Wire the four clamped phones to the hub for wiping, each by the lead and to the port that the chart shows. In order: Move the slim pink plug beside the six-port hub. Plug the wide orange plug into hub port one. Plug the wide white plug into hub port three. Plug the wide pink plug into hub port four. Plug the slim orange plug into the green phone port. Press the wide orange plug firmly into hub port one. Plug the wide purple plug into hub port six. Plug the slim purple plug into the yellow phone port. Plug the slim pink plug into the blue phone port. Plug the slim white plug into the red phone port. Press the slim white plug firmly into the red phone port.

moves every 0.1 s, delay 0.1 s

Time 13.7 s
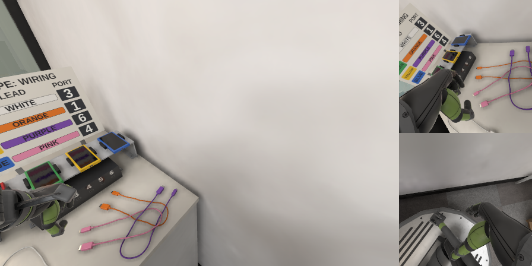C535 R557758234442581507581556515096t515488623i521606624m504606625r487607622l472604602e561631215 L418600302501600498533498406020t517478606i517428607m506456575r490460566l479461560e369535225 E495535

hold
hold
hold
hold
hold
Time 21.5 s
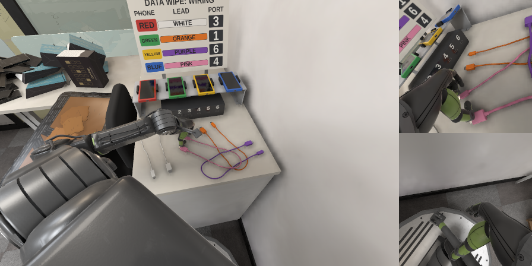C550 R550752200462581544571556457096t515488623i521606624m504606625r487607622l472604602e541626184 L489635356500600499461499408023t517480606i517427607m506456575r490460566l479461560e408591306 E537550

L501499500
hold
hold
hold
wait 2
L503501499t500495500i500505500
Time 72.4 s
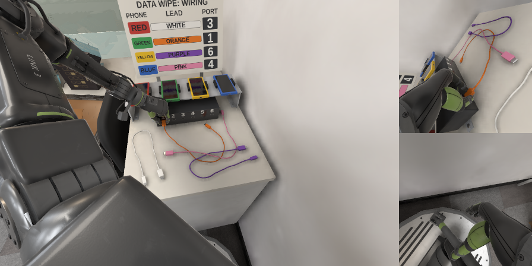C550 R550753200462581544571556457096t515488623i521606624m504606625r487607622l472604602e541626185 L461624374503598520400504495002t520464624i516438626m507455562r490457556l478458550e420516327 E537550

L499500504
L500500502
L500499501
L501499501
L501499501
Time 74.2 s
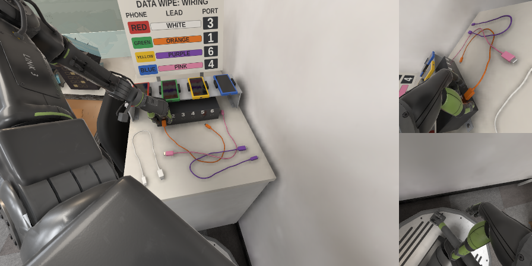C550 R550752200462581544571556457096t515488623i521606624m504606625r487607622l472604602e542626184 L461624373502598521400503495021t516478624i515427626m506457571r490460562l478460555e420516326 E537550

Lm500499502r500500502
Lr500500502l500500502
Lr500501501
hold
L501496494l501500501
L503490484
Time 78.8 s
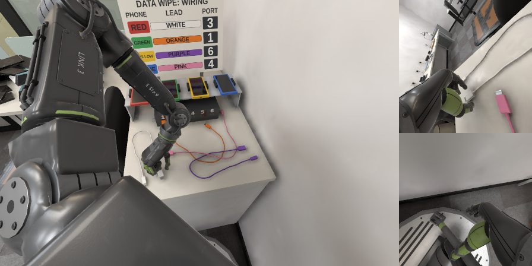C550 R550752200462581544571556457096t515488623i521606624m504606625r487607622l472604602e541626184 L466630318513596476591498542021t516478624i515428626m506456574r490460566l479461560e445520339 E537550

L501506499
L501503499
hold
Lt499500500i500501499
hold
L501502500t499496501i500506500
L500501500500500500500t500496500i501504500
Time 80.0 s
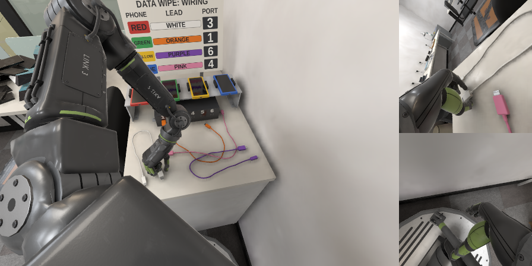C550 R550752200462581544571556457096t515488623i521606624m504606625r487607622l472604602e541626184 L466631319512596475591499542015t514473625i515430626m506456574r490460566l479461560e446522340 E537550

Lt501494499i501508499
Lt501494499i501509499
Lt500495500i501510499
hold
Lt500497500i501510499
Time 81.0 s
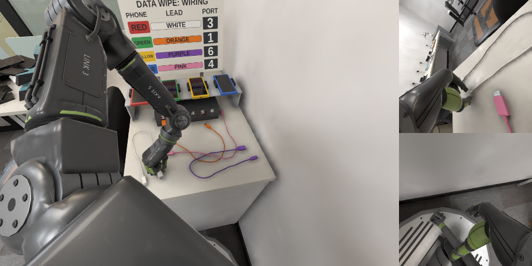C550 R550752200462581544571556457096t515488623i521606624m504606625r487607622l472604602e541626184 L466631319511596475591500542002t515464624i515438626m506456572r490460564l479461558e446522340 E537550

Lt504467484i508537481m500500497r500500497
L502499501t503470486i507535483m500500497l500500498
L502493501t504471487i507534484m500500497r500500497l500500498
L502483503t503474489i506530487m500500497l500500498
L503475506500498500500t502482493i504523491m500500497r500499497l500499498
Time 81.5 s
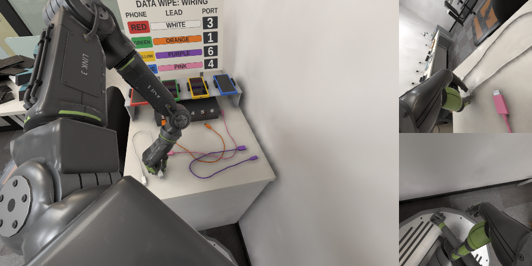C550 R550752200462581544571556457096t515488623i521606624m504606625r487607622l472604602e541626184 L466630319512596475591499542002t515464624i515438626m506456569r490460560l479460555e445521339 E537550

L505475510500488500500t501488496i503517495m500500497r500499497l500499498
L507479514500476500500t501486495i503518494m500500497l500499498
L508485516500470500500t501483494i503520493m500500497r500499499
L508490517500469500500t502480492i504523491m500499498l500499499
L507494516500469500500t502477491i504525490r499498499
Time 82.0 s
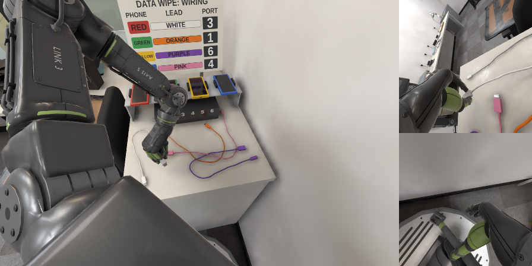C550 R550752200462581544571556457096t515488623i521606624m504606625r487607622l472604602e541626184 L469619325520596480574498567003t515465624i515438626m506456564r490459557l478459552e435517334 E537550

L508495516500469500500t502485495i503518494m500499499l500499499
L508496515500470500500t502483494i503519493
L508497515500470500500t501487496i502515495
L508498516500469500500
L508499516500469499500
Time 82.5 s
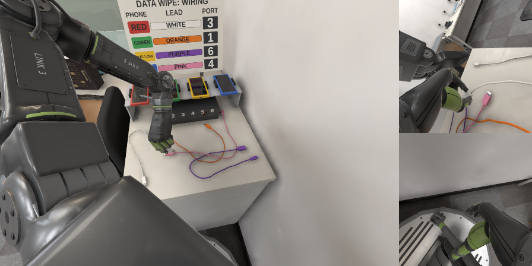C550 R550752200462581544571556457096t515488623i521606624m504606625r487607622l472604602e541626184 L473617335528596494525499597004t515465624i515438626m506454562r490457556l478458551e425520331 E537550

L508500516500469499500
L508500515500469500500
L508500515501469500500
L508501516501469500500
L508501516500470499500
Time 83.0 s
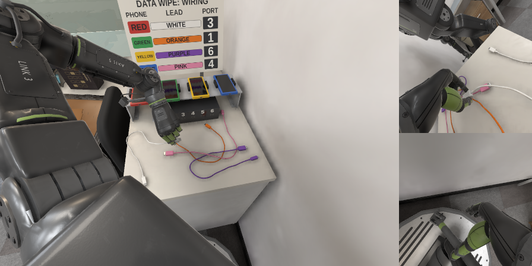C550 R550752200462581544571556457096t515488623i521606624m504606625r487607622l472604602e541626184 L477617345527596512461499592004t515466624i515438626m506454562r490457556l478458550e416523326 E537550

L508502516500470499500t502484495i503516495
L508502516501469500500t502486495i503515495
L509502516501469500500t502484495i503516495
L509503517501469500500t502482494i503519494
L508504517501469500500t503479492i503521492
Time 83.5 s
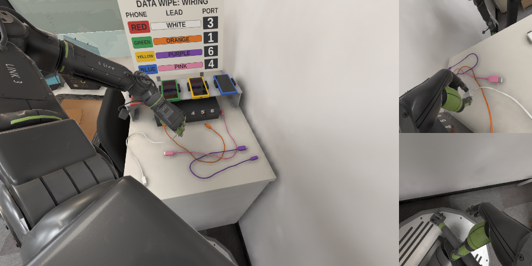C550 R550752200462582544571556457096t515488623i521606624m504606625r487607622l472604602e541626184 L480619354518595524420500560004t515466624i516438626m506454562r490457556l478458550e413522324 E537550

L508504517501469500500t503477491i503524490
L508504517501470500500t503475490i503527489
L508505518501470500500t504472488i505528488
L507505518501471500500
L505505516500477500500
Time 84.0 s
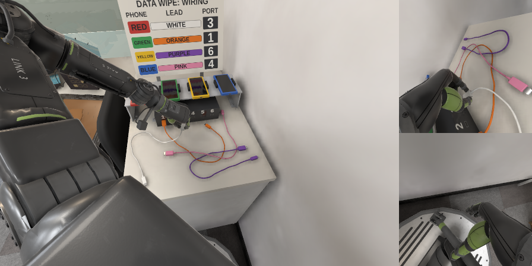C550 R550752200462582544571556457096t515488623i521606624m504606625r487607622l472604602e541626184 L484622365500595531400500501004t515465624i517439626m506454562r490457556l478458550e419519327 E537550

L504505514501485500500
L502503508501493500500t504476491i505525490
L501500502t503484494i503517494
Lt502486496i502514496
hold
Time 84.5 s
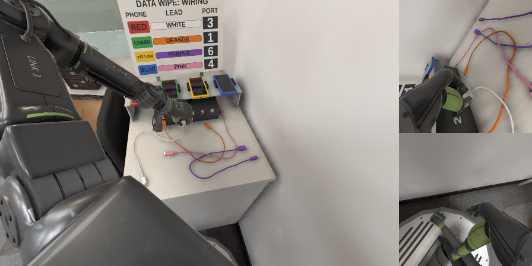C550 R550752200462582544571556457096t515488623i521606624m504606625r487607622l472604602e541626184 L484624370494595530402500481004t516466624i515438626m506454562r490457556l478458550e422519329 E537550

L501499500
L501499502t501486495
L502499504500501501500
L502499505
L501499505499501500500
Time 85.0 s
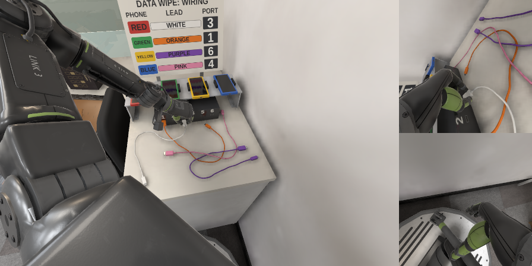C550 R550752200462581544571556457096t515488623i521606624m504606625r487607622l472604602e541626184 L484623372494595531402499482004t516465624i515438627m506454562r490457556l478458550e423519329 E537550

hold
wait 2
L501499500
hold
hold
L499499500
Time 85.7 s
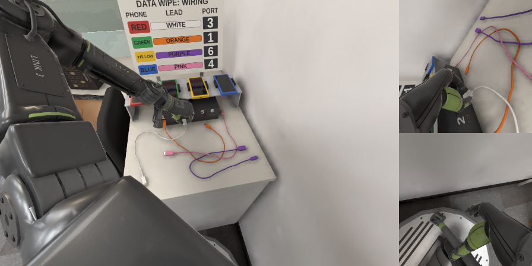C550 R550752200462581544571556457096t515488623i521606624m504606625r487607622l472604602e541626184 L484623373494595530401500483004t516465624i515438627m506454562r490457556l478458550e423520330 E537550

L499500501500501500500
hold
L500500501
L500500501
L501501501
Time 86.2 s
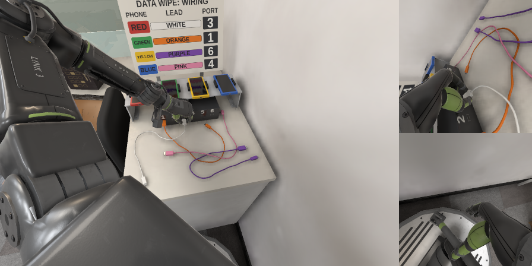C550 R550752200462581544571556457096t515488623i521606624m504606625r487607622l472604602e541626184 L484624373495595530401500484004t516465624i515438627m506454562r490457556l478458550e422520330 E537550

L501501502
L500501502
L501499499t500484494i503519493
L501498499t500483494
hold
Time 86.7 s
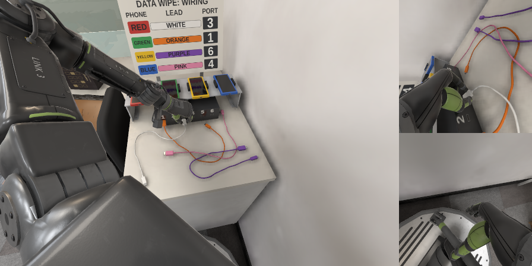C550 R550752200462582544571556457096t515488623i521606624m504606625r487607622l472604602e541626184 L484624374495595530401500484004t516465624i515438626m506454562r490457556l478458550e422521330 E537550

hold
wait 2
L500499500t500484495i503517495
Lt500482494i503518494
L500499500i503519494
L500499501t501478492i504523491
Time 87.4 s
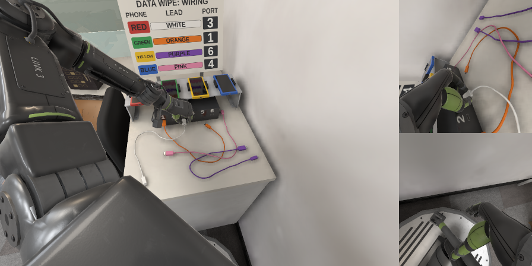C550 R550752200462581544571556457096t515488623i521606624m504606625r487607622l472604602e541626184 L484624374495595530401500484004t516465624i515438626m506454562r490457556l478458550e422521330 E537550

Lt502475490i505527489
L500499502t502472488i505530487
Lt503469485i506533484
L500499502t504466483i507536482
L500500502t504465482i507537480
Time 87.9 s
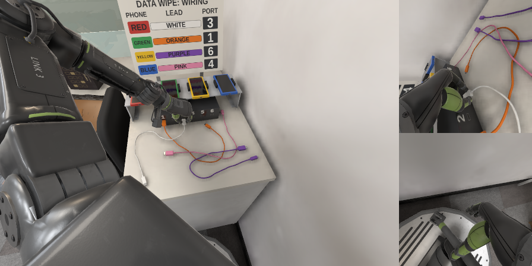C550 R550752200462581544571556457096t515488623i521606624m504606625r487607622l472604602e541626184 L483624374495595530401500484003t516464624i516438626m506454562r490457556l478458550e422521330 E537550

L500500503
L500499503
L500499503
L499499504
hold
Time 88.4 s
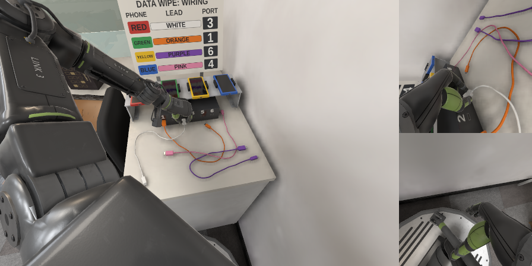C550 R550752200462581544571556457096t515488623i521606624m504606625r487607622l472604602e541626184 L483624374495595529401500484003t516464624i516438626m506454562r490457556l478458550e422521330 E537550

L499500505
L499500505
hold
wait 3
L499500505
hold
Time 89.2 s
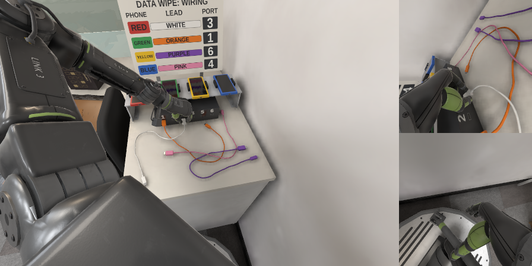C550 R550752200462581544571556457096t515488623i521606624m504606625r487607622l472604602e541626184 L483624375495595529401500484003t517464624i516438626m506454562r490457556l478458550e422521330 E537550

L498500505
L498500506
hold
L498500506t501466483
L497500506
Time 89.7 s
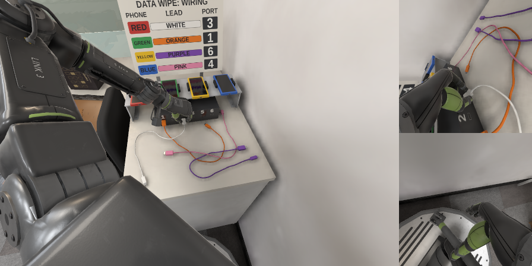C550 R550752200462581544571556457096t515488623i521606624m504606625r487607622l472604602e541626184 L483624375495596529401500484003t517464624i516438626m506454562r490457556l478458550e422521330 E537550

L497500507
hold
L498501508
L497501508
hold
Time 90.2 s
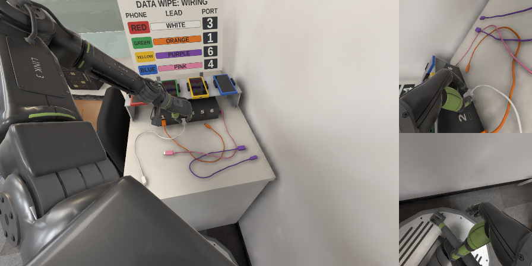C550 R550752201462581544571556457096t515488623i521606624m504606625r487607622l472604602e541626185 L483624375495596529401500485003t517464624i516438626m506454562r490457556l478458550e422521331 E537550

L497500509
hold
L497501509
L497501510
hold
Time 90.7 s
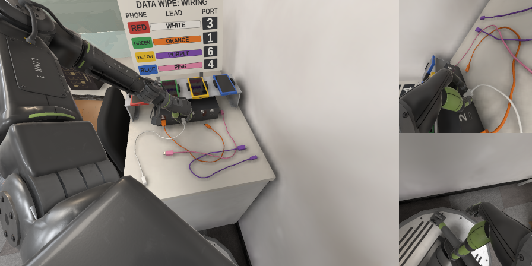C550 R550752201462581544571556457096t515488623i521606624m504606625r487607622l472604602e541626185 L483624376495596529401500485003t517464624i516438626m506454562r490457556l478458550e422521331 E537550

L496501510
L496501511
hold
L496501511t502466483i507538480
L496501512
